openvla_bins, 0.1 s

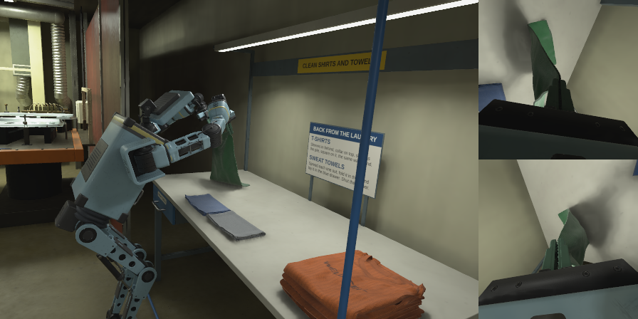R -52 -163 1959, 29 79 54, -79 52 -33, 3. L -174 -213 2170, 46 86 23, 78 -52 34, 2. Base. Camera 1404, 6 -98 -20

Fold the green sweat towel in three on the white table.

128 123 127 128 128 128 14 128 122 127 128 128 127 0 128 128 128
